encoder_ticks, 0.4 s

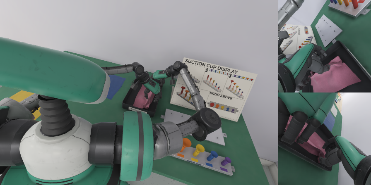R joints 78 71 -54 85 108 -72 -66, 577 -373 65, 23 -7 -97, 34 94 1, 34, tips 15 22 124, 21 71 125, 4 71 126, -12 72 121, -28 74 109. L joints 107 -22 -89 51 110 -57 -45, 444 -324 64, 17 -5 -98, 34 94 1, 34, tips 15 -22 125, 21 -71 125, 4 -71 125, -13 -72 122, -28 -74 109. Torso joints 162. Base. Camera -121 -163 619, 74 -11 -67, -4 -99 11
2935,2860,1438,3016,3274,1230,1300,34,15,22,124,21,71,125,4,71,126,-12,72,121,-28,74,109,3267,1799,1033,2629,3295,1395,1536,34,15,-22,125,21,-71,125,4,-71,125,-13,-72,122,-28,-74,109,162,0,0,2048

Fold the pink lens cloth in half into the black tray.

2981,2826,1451,3017,3246,1188,1353,34,15,22,124,21,72,126,4,72,126,-12,72,121,-28,74,109,3298,1840,1066,2669,3299,1361,1549,34,15,-22,125,21,-71,125,4,-72,125,-13,-72,122,-28,-73,109,162,0,0,2048
